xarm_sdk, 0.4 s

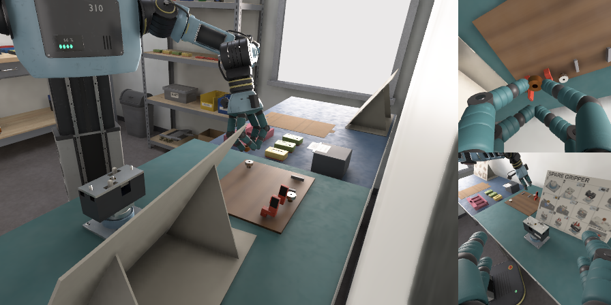R 325 -301 352, 30 83 -48, 93 -37 -6, 112, tips 19 -66 131, 19 66 131, -19 66 131, -19 -66 131. L 495 282 159, 32 3 -95, -4 100 2, 13, tips 19 15 130, 19 -14 131, -19 -6 128, -19 6 128. Base. Camera 1032 -160 460, -74 52 -42, 56 83 4
right.set_servo_cartesian([325.1, -301.0, 351.8, -173.0, -61.2, 62.1])
right.set_gripper_position(850)
right.move_thumb(18.6, -65.8, 131.2)
right.move_index(18.6, 65.7, 131.2)
right.move_middle(-18.6, 65.7, 131.2)
right.move_ring(-18.6, -65.7, 131.2)
left.set_servo_cartesian([494.6, 281.6, 158.8, 178.9, 18.6, -177.9])
left.set_gripper_position(99)
left.move_thumb(18.5, 15.0, 130.2)
left.move_index(18.6, -14.2, 130.5)
left.move_middle(-18.6, -6.0, 127.5)
left.move_ring(-18.6, 6.1, 127.7)
base.move(0.0, 0.0, 0.0)

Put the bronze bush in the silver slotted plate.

right.set_servo_cartesian([325.2, -301.4, 351.7, -172.8, -61.3, 62.0])
left.set_servo_cartesian([470.2, 151.3, 172.3, 179.9, 18.0, -192.5])
left.set_gripper_position(0)
left.move_thumb(18.5, 4.7, 126.5)
left.move_index(18.6, 1.5, 123.7)
left.move_middle(-18.6, 0.4, 124.3)
left.move_ring(-18.6, -0.6, 124.7)
